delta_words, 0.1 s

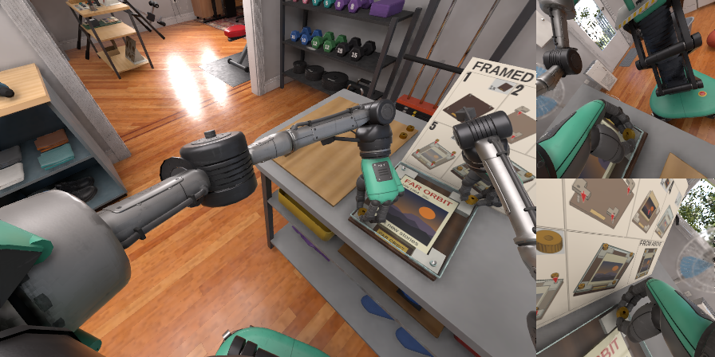R 480 452 315, 0 100 0, 97 0 -25, 15, tips 15 33 123, 24 63 125, 6 63 125, -10 43 56, -22 42 51. L 210 452 285, 1 100 -1, -18 1 98, 15, tips 16 -32 124, 24 -63 125, 6 -62 124, -10 -43 56, -22 -42 51. Base. Head 19 42. Camera 1296, -3 75 66, 100 4 0

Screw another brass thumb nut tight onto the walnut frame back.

R down 2 ccw 3 open 2t500499500i500501500m500501500r500500500l501500500 L left 1 down 2 away 1 ccw 3 open 2t500502500i500499500m500499500r500500500l500500500 B500500500 E500499
